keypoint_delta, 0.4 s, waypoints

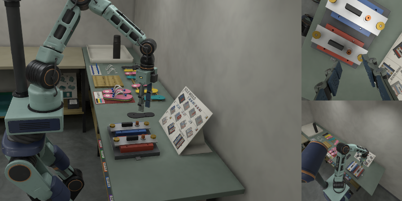R 16 589 1239, 1 100 -1, 52 1 86, 47. Base. Camera 1559, 3 41 91, 100 -8 0

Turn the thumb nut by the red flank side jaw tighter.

R493487500504499499495499504 B500500500
